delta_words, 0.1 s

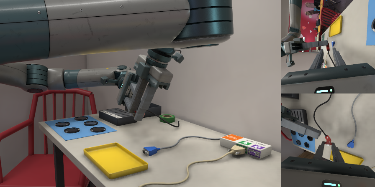R -16 207 831, -35 91 20, 47 36 -81, 31. L -10 205 897, 25 29 -92, -36 91 19, 41. Camera 1082, 0 17 98, 100 0 0

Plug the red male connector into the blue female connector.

R right 0 close 31 L right 2 down 2 near 5 tipaway 0
